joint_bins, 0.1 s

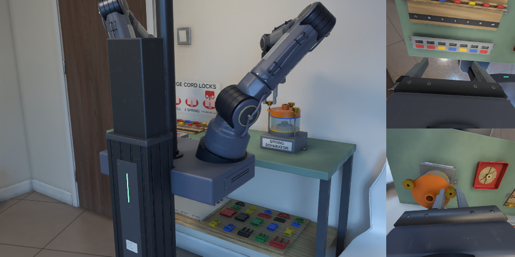R joints 25 32 58 102 -44 78 -146, 425 -141 188, 0 0 -100, -24 97 0, 27. L joints 11 0 -16 106 -19 66 -20, 332 415 197, 0 0 -100, 0 -100 0, 110. Torso joints 479. Base. Camera -914 -741 442, 78 57 -24, 58 -81 -2

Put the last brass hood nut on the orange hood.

128 128 128 129 127 127 129 36 128 128 128 128 128 128 128 255 128 128 128 128
